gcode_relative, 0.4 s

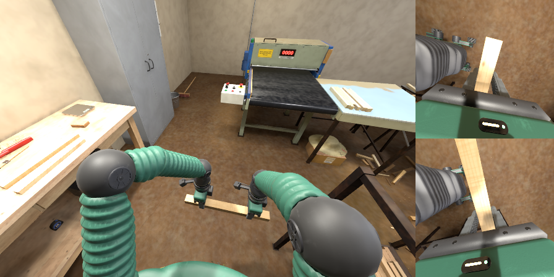R 433 -110 213, 0 0 -100, 100 0 0, 36. L 434 110 214, 0 0 -100, 100 0 0, 36. Base. Head 12 42. Camera 117 18 922, 73 15 -67, 21 -98 0

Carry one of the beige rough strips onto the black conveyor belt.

T1 G91 G1 X0.0 Y0.3 Z0.0 A0.0 B0.0 C0.0 S0.0
T2 G91 G1 X0.0 Y0.3 Z-0.1 A0.0 B0.0 C0.0 S25.6
M100 (base) 88.4 5.5 -1.0
